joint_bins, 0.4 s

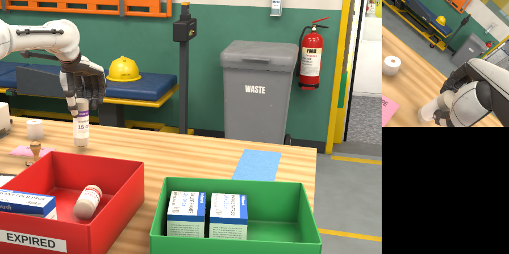R joints -90 49 48 -7 47 -20, 21 862 144, 0 9 -100, -10 99 9, 40, tips 22 34 176, 30 95 178, 6 96 178, -18 90 173, -39 94 155. Torso joints 501. Camera 721 -496 615, -23 91 -34, 97 25 2

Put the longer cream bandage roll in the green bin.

134 118 104 118 169 113 42 128 129 128 128 127 128 128 125 128 128 127 128 128 126 128 128
